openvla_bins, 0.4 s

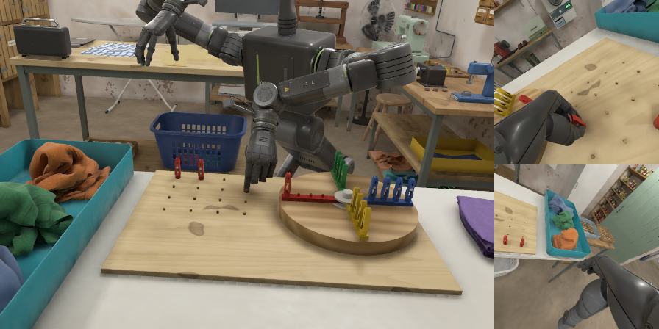R -255 -315 1216, -4 91 42, -62 30 -72, 96, tips 15 -12 123, 21 106 124, 4 106 125, -13 107 122, -28 104 102. L 1 48 1025, -20 89 41, 2 -42 91, 1, tips 15 -34 125, 16 -57 127, 6 -44 74, -10 -40 66, -21 -39 59. Base. Camera 510, 4 -91 -42

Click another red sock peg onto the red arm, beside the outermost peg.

128 128 128 128 128 128 255 128 128 128 128 128 128 128 128 128 128 128 128 128 128 128 132 111 118 128 128 128 0 129 121 125 130 141 124 128 128 126 128 128 126 128 128 125 128 128 128
